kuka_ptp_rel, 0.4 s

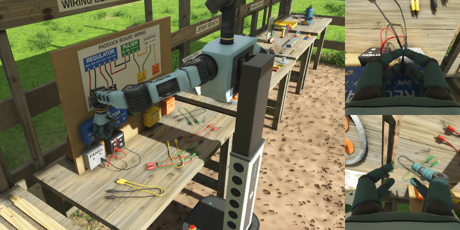R joints -38 54 31 133 61 -95 -83, 304 -384 228, 6 2 -100, -23 97 0, 36, tips 19 -26 131, 19 26 131, -19 26 131, -19 -26 131. L joints 70 72 -86 89 84 -74 -73, 464 429 205, 1 0 -100, 0 100 0, 0, tips 19 8 128, 19 -6 128, -19 -11 130, -19 13 130. Torso joints 857. Base. Camera -493 1227 992, 50 -71 -49, -83 -56 -2

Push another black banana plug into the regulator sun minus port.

R: PTP_REL {A1 31.56, A2 2.63, A3 -41.00, A4 -8.38, A5 -6.44, A6 3.38, A7 -9.52}
R: GRIP(36.4)
L: PTP_REL {A1 0.66, A2 7.04, A3 0.63, A4 9.25, A5 0.06, A6 -1.20, A7 1.71}
L: GRIP(26.5)
L: SET_thumb({thumb_x 0.0, thumb_y 17.3, thumb_z 5.9})
L: SET_index({index_x 0.0, index_y -23.9, index_z 9.3})
L: SET_middle({middle_x 0.0, middle_y -23.8, middle_z 9.4})
L: SET_ring({ring_x 0.0, ring_y 23.0, ring_z 9.2})
SET_torso({t1 1.0})
SET_base({forward 0.4, left 0.0, turn_left 0.03})
